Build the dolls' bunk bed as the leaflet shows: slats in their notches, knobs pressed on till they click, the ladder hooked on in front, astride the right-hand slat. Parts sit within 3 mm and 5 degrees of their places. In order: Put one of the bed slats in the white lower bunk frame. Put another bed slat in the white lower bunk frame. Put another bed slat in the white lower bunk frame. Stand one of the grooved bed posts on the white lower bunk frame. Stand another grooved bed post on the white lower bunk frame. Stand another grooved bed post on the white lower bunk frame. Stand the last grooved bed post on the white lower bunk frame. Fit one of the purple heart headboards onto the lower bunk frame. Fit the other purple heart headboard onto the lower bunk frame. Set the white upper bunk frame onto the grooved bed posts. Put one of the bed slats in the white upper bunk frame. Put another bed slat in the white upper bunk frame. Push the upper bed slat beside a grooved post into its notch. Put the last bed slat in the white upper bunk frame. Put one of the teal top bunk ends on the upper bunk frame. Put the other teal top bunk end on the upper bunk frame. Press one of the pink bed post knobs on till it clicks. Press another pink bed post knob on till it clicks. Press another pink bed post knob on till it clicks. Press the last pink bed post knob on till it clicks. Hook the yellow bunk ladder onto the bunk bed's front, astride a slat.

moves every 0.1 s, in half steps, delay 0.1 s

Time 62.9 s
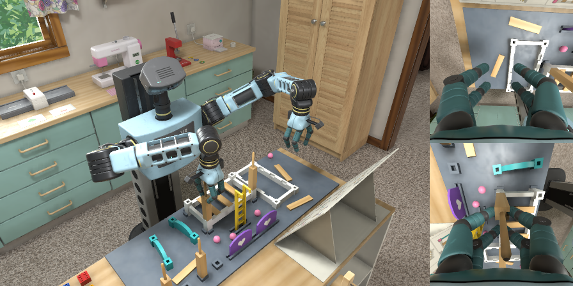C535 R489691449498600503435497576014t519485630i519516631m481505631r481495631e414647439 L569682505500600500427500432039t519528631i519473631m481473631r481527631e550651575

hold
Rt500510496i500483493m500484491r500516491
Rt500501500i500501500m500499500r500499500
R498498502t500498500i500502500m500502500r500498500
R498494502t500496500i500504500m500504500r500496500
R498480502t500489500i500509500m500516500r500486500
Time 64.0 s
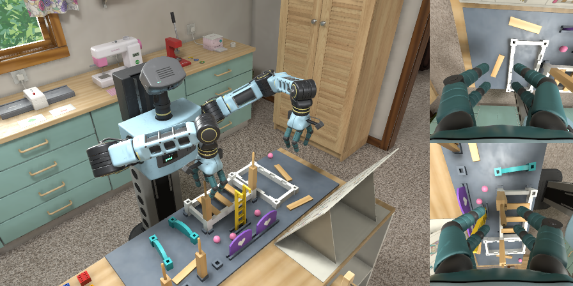C535 R488678448498600503435497576049t519467631i519532631m481530631r481470632e415644441 L569682505500600500427500432039t519528631i519473631m481473631r481527631e550651575

R435428394e460474511
R438460366496498498500e466488503
R462488347e496504496
R492512338496498498500e536520493
R522550349
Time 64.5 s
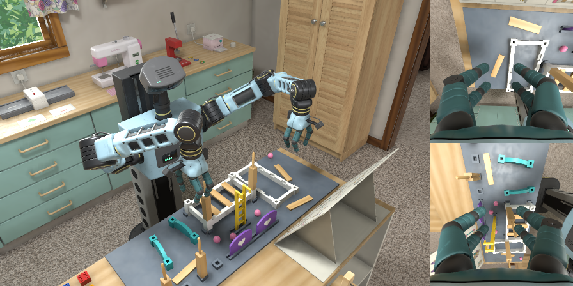C535 R478666426500600502434498575048t519468631i519532631m481532631r481468631e409640443 L569682505500600500427500432039t519528631i519473631m481473631r481527631e550651575

R540588369
R537626407494500500500
R526644445
R511630474
R502598490
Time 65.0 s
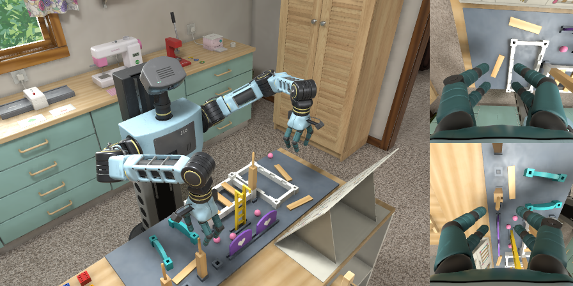C535 R484686405499600501434499575047t519468631i519532631m481532631r481468631e419649439 L569682505500600500427500432039t519528631i519473631m481473631r481527631e550651576

R500560498
hold
R498512502500500498500
hold
hold
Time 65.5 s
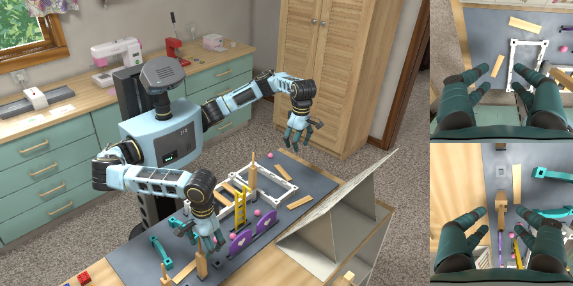C535 R485696404500600500434500575048t519468631i519532631m481532631r481468631e416653436 L569682505500600500427500432039t519528631i519473631m481473631r481527631e550651576

hold
hold
R498506500t500505500i500495500m500495500r500506500
R496516500
R496526500t500505500i500495500m500495500
R496530500t500505500i500495500m500495500r500506500
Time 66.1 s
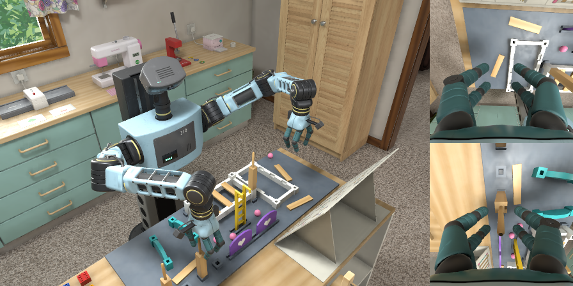C535 R484697404500600500434500575040t519472631i519528631m481528631r481473632e415653435 L569682505500600500427500432039t519528631i519473631m481473631r481527631e550651576

R498528500t500505500i500495500m500495500r500506500
R498522502t500505500i500495500m500495500r500506500
R498514502t500505500i500495500m500495500r500506500
Rt500504500i500495500m500495500r500506500
Rt500504500i500495500m500495500r500506500
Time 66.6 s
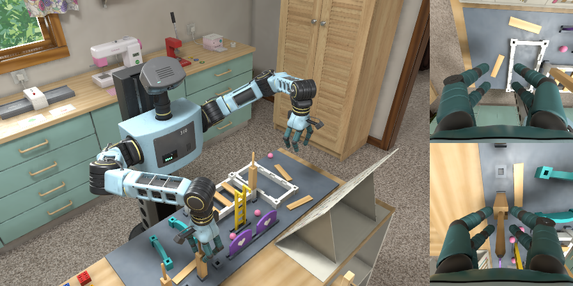C535 R484702404500600500434500575025t519480631i519521631m481521631r481481632e414655434 L569682505500600500427500432039t519528631i519473631m481473631r481527631e550651576

Rt500504500i500495500m500495500r500506500
Rt500504500i500495500m500495500r500506500
Rt500499500i500499500m500495500r500506500
Rt500499500m500495500r500506500
Rm500495500r500506500
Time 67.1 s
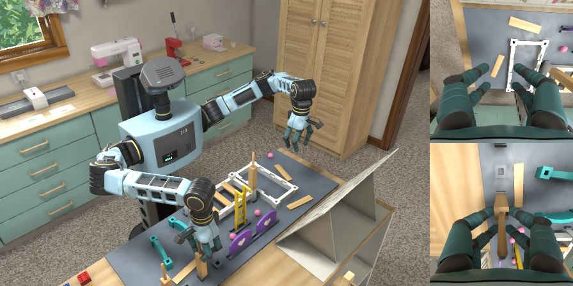C535 R484702404500600500434500575020t519482631i519518632m481514631r481489632e414655434 L569682505500600500427500432039t519528631i519473631m481473631r481527631e550651576

Rm500495500r500506500
Rm500495500
Rm500495500
Rt500504499i500494498m500495498r500506497
Rt500512496i500482493m500484491r500518490
Rt500519492i500472486m500474484r500528482
R498494502t500520490i500469483m500471481r500530479
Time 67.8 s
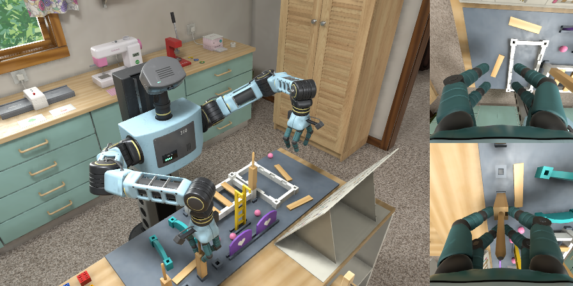C535 R484702404500600500434500575017t519483631i519516631m481507631r481496631e414655434 L569682505500600500427500432039t519528631i519473631m481473631r481527631e550651576

R498486502t500520491r500530479
R498468502i500469483
R500450500
R500432508500494500500
R503422520500484500500e517470522
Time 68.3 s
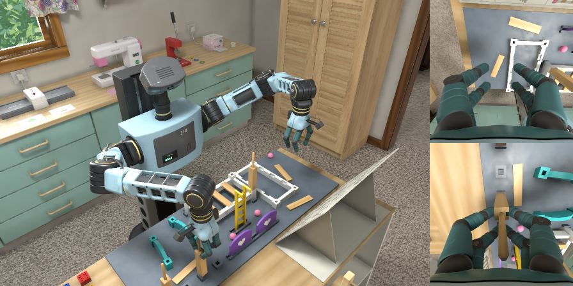C535 R484698403500600500434500575014t519484630i519515631m481507631r481497631e415654435 L569682505500600500427500432039t519528631i519473631m481473631r481527631e550651576

R507416544500462500500
R512414572500434500500
R519412599500410500500
R521412615500394500500
R523414623500386500500
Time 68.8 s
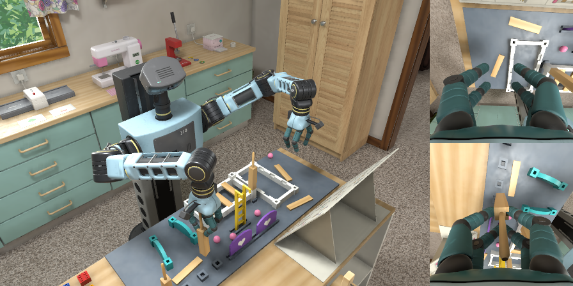C535 R486682413501600500415500553014t519485630i519515631m481507631r481497631e417647439 L569682505500600500427500432039t519528631i519473631m481473631r481527631e550651575

R523418627500382502500
R524430629500382502500e529468537
R524448629500382502500e525466539
R524468629502380500500e523472535
R523484627502380500500
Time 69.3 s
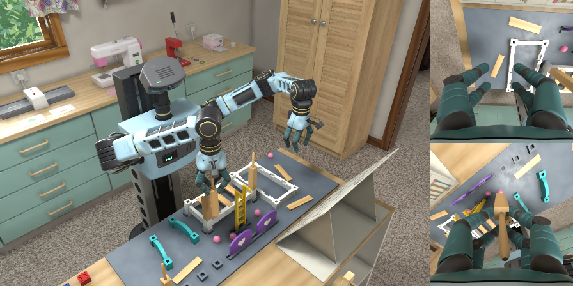C535 R492667437500600499403500477014t519485630i519515631m481507631r481497631e421641445 L569682505500600500427500432039t519528631i519473631m481473631r481527631e550651575

R523494627502380500500
R525500627502382500500
R525504627502382500500
R524510629502382500500
R522524629502380500500e547508523
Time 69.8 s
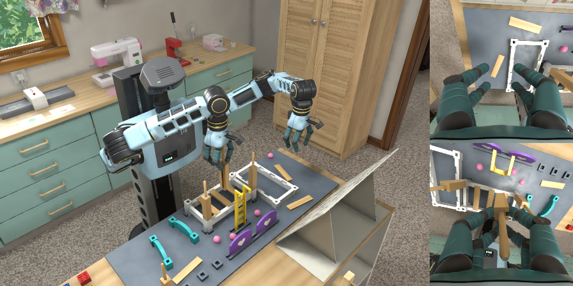C535 R497665462500600499450499413014t519485630i519515631m481507631r481497631e427639450 L569682505500600500427500432039t519528631i519473631m481473631r481527631e550651575

R523542627502380500500e549514521
R523558627502382500500
R523568625502384500500
R521570613502394498500
R517570595502412498500
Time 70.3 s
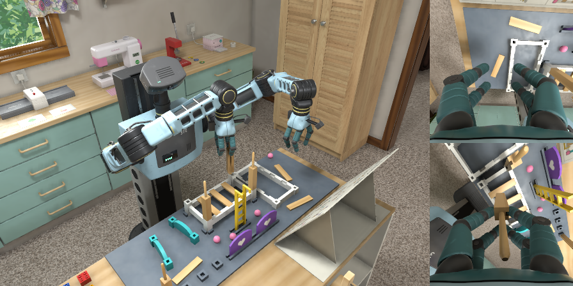C535 R502673487500600499528499404014t519485630i519515631m481507631r481497631e437641455 L569682505500600500427500432039t519528631i519473631m481473631r481527631e550651575

R510562566502438498500
R505548538502464500500
R500532518
hold
hold
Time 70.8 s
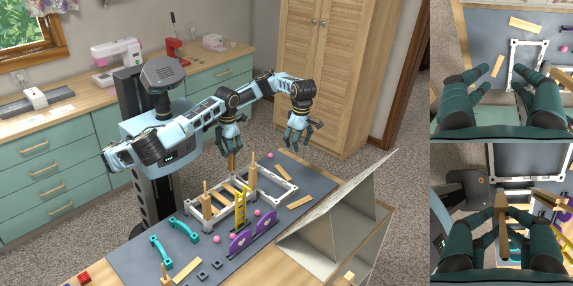C535 R505685500500600499565499424014t519485630i519515631m481507631r481497631e444646457 L569682505500600500427500432039t519528631i519473631m481473631r481527631e550651575

R498502500
R498500500
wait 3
R496500502500500498500
R496504504498502496500
R496506504496504494500
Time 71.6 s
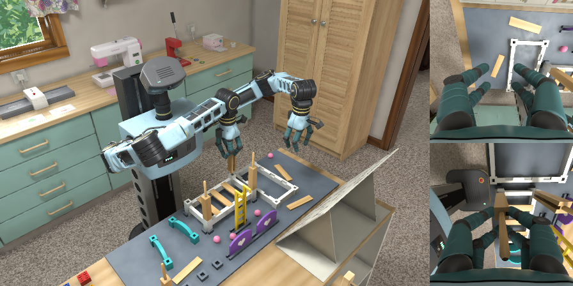C535 R505686500500600500565500424014t519485630i519515631m481507631r481497631e444647456 L569682505500600500427500432039t519528631i519473631m481473631r481527631e550651575

R498510502
R498512500
R498514500
R498514500
R496512500
